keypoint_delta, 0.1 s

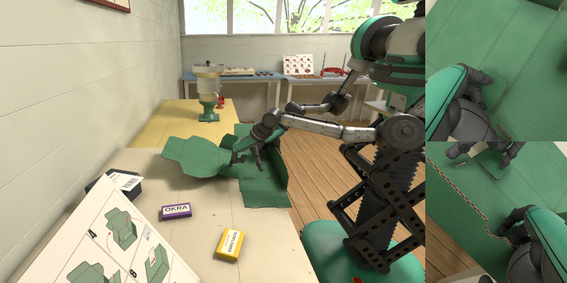R 219 459 889, -4 100 -1, -97 -5 -23, 42, tips 15 8 118, 15 87 120, 6 43 74, -10 40 66, -21 39 59. L 113 433 771, 8 100 -4, 89 -9 -45, 72, tips 15 12 123, 16 -106 124, 6 -43 74, -10 -40 67, -22 -39 60. Base. Camera 470, -1 40 92, 100 1 0

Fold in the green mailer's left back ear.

R495517499517497506508505503t500501500i502511501m500500500r500500500l500500500 L506474484499504502490498505t500500500i499500500m500500500r500500500l501500500 B500500500
